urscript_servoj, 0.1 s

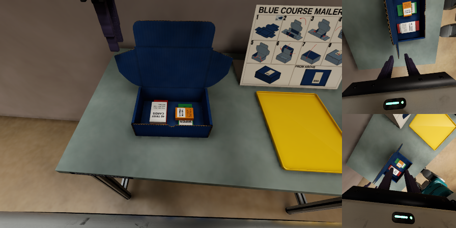R joints 129 5 -99 51 -61 109 -72, 507 -65 412, 7 -4 -100, -88 -48 -4, 40. L joints 104 22 -86 61 98 -105 -50, 568 171 256, 0 0 -100, -100 0 0, 40. Torso joints 387. Base. Head 2 54. Camera 142 3 496, 59 2 -81, 3 -100 0
servoj([2.2516, 0.0959, -1.7274, 0.8851, -1.0642, 1.9105, -1.2506]) # right
rq_move(175) # right
servoj([1.8225, 0.3890, -1.5041, 1.0584, 1.7024, -1.8282, -0.8737]) # left
rq_move(176) # left
set_torso([0.387])
set_base([0.000, 0.000, 0.0000])
set_head([0.0282, 0.9400])

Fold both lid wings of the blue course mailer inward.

servoj([2.2224, 0.0979, -1.7833, 0.6922, -1.0905, 1.9552, -1.2584]) # right
servoj([1.8236, 0.3963, -1.5029, 1.0715, 1.7014, -1.8249, -0.8696]) # left
set_base([0.000, 0.000, -0.0001])
set_head([0.0292, 0.9372])
